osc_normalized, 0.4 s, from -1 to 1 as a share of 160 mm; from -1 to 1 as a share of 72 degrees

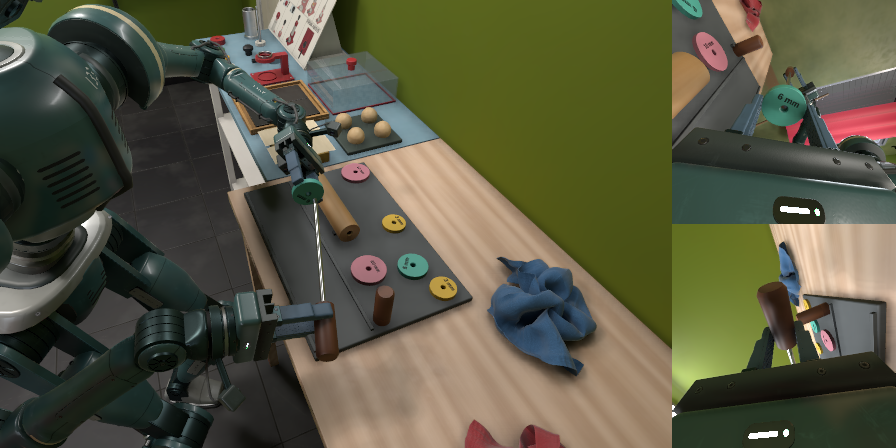R 468 -122 135, 89 41 -20, -23 1 -97, 29. L 401 150 145, 33 -94 -10, -46 -25 85, 57. Base. Camera 530 -461 655, -9 71 -70, 99 13 1

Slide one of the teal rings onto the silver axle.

[0.004, -0.040, 0.022, 0.020, -0.053, -0.013, 0.68, -0.085, -0.052, -0.001, 0.015, -0.094, -0.112, 0.13, 0.000, 0.000, 0.000]
